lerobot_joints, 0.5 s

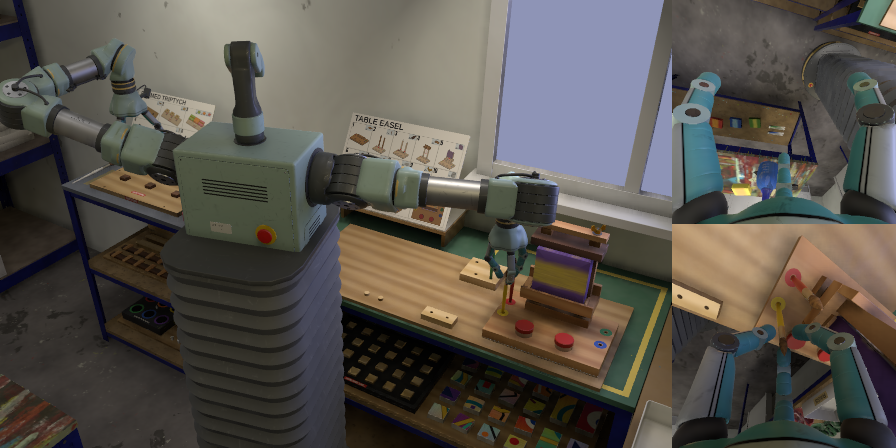R joints 45 91 -69 110 -127 83 -78, 310 -544 163, -1 -10 -100, -24 -97 10, 23, tips 0 -20 147, 17 10 147, -17 10 147. L joints 38 113 -19 126 -102 117 -75, 243 459 441, 0 0 -100, 48 -88 0, 142, tips 0 82 147, 71 -41 147, -71 -41 147. Torso joints 469. Base. Camera -1136 -600 1131, 81 29 -50, 32 -95 -3
{"right_j1.pos": 45.1, "right_j2.pos": 91.4, "right_j3.pos": -68.6, "right_j4.pos": 110.3, "right_j5.pos": -126.9, "right_j6.pos": 83.5, "right_j7.pos": -77.7, "right_grip.pos": 16, "right_thumb_x.pos": 0.0, "right_thumb_y.pos": -19.5, "right_thumb_z.pos": 146.9, "right_index_x.pos": 17.1, "right_index_y.pos": 9.6, "right_index_z.pos": 146.6, "right_middle_x.pos": -17.3, "right_middle_y.pos": 9.8, "right_middle_z.pos": 146.9, "left_j1.pos": 37.5, "left_j2.pos": 113.0, "left_j3.pos": -18.7, "left_j4.pos": 125.7, "left_j5.pos": -102.4, "left_j6.pos": 117.4, "left_j7.pos": -75.0, "left_grip.pos": 100, "left_thumb_x.pos": 0.0, "left_thumb_y.pos": 82.0, "left_thumb_z.pos": 146.6, "left_index_x.pos": 71.1, "left_index_y.pos": -41.0, "left_index_z.pos": 146.5, "left_middle_x.pos": -71.1, "left_middle_y.pos": -41.0, "left_middle_z.pos": 146.6, "t1.pos": 468.6, "forward.pos": 0.0, "left.pos": 0.0, "turn_left.pos": 0.0}

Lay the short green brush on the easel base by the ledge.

{"right_j1.pos": 49.6, "right_j2.pos": 91.0, "right_j3.pos": -61.6, "right_j4.pos": 112.4, "right_j5.pos": -128.2, "right_j6.pos": 97.8, "right_j7.pos": -80.1, "right_grip.pos": 19, "right_thumb_x.pos": 0.0, "right_thumb_y.pos": -21.5, "right_thumb_z.pos": 146.9, "right_index_x.pos": 18.1, "right_index_y.pos": 10.6, "right_index_z.pos": 146.6, "right_middle_x.pos": -18.3, "right_middle_y.pos": 10.8, "right_middle_z.pos": 146.9, "left_j1.pos": 37.4, "left_j2.pos": 112.9, "left_j3.pos": -18.6, "left_j4.pos": 125.7, "left_j5.pos": -102.4, "left_j6.pos": 117.4, "left_j7.pos": -75.0, "left_grip.pos": 100, "left_thumb_x.pos": 0.0, "left_thumb_y.pos": 82.0, "left_thumb_z.pos": 146.6, "left_index_x.pos": 71.1, "left_index_y.pos": -41.0, "left_index_z.pos": 146.5, "left_middle_x.pos": -71.1, "left_middle_y.pos": -41.0, "left_middle_z.pos": 146.5, "t1.pos": 468.7, "forward.pos": 0.0, "left.pos": 0.0, "turn_left.pos": 0.0}
